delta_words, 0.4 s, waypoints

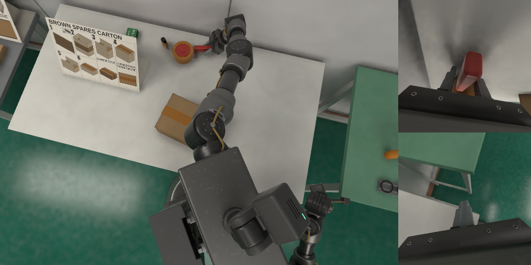R 519 1128 -21, 49 86 13, 24 1 -97, 0. L 33 1252 727, -62 79 1, -2 0 -100, 37. Base. Camera 1271, 0 98 22, 100 0 0

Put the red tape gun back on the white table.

R right 0 L right 0 tipaway 0 open 29 B500500500
